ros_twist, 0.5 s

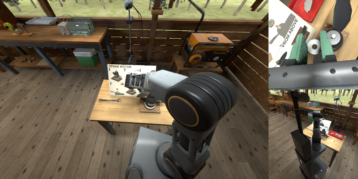R 427 206 264, 57 -49 -66, -66 -75 -1, 27. Base. Head 17 53. Camera 11 188 752, 57 18 -80, 29 -96 0

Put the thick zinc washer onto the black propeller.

twist: {linear: {x: -0.025, y: -0.074, z: -0.013}, angular: {x: -0.01, y: -0.01, z: -0.12}}
gripper: {position: 0.018}
cmd_vel: {linear: {x: 0.000, y: 0.000}, angular: {z: 0.000}}
head: {pan: 0.00, tilt: 0.00}
